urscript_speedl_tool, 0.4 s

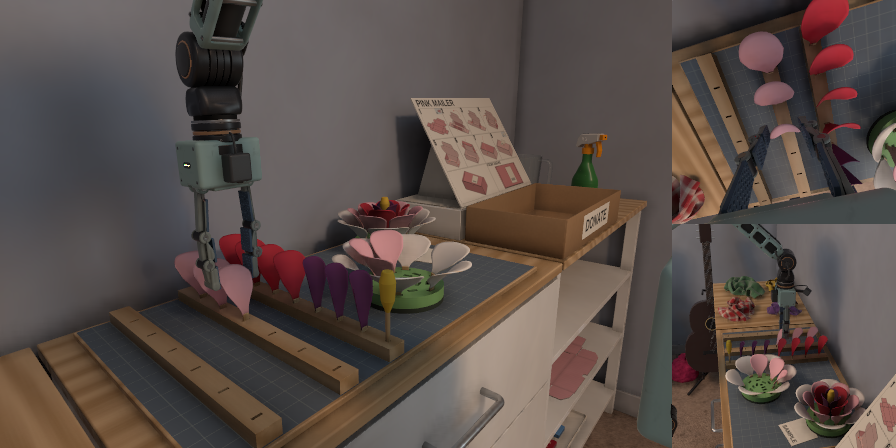R -157 209 590, 1 100 0, 70 0 71, 51. Base. Camera 1108, -1 25 97, 100 3 0

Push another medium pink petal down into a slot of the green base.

speedl(in_tool([-0.026, 0.028, -0.168, 0.01, 0.01, -0.60]), a=5)
rq_move(163)
set_base([0.000, 0.000, 0.000])
